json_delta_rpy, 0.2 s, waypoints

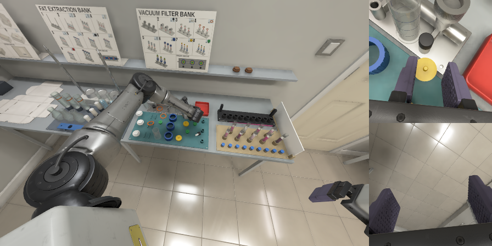R 464 -138 1199, 0 0 -100, 0 -100 0, 94. L 538 520 853, 16 74 -65, 97 -22 -1, 36. Head 55 54. Camera 201 60 1515, 33 48 -81, 82 -57 0

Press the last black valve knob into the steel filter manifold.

{"right": {"position": {"x": 0.0, "y": 0.2, "z": 0.0}}, "left": {"position": {"x": -1.3, "y": -23.9, "z": 0.2}, "rotation": {"roll": -7.1, "pitch": 1.5, "yaw": -12.6}}}
